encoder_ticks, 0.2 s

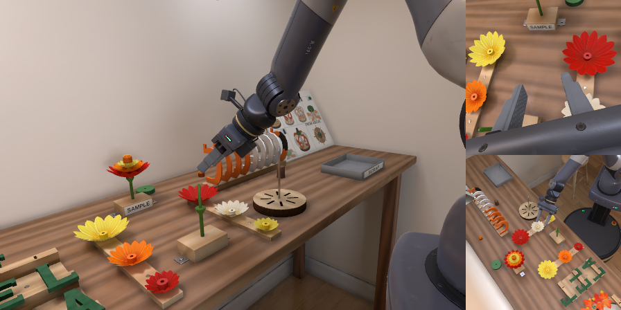R joints 40 42 101 96 26 56, 529 -260 961, 73 -3 -69, -4 -100 0, 46. Torso joints 553. Base. Camera 225 345 1154, 36 -90 -25, -93 -36 -4
2498,2520,3200,3137,2347,2685,46,553,0,0,2048

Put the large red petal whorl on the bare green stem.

2512,2603,3124,3172,2330,2672,23,553,0,0,2048
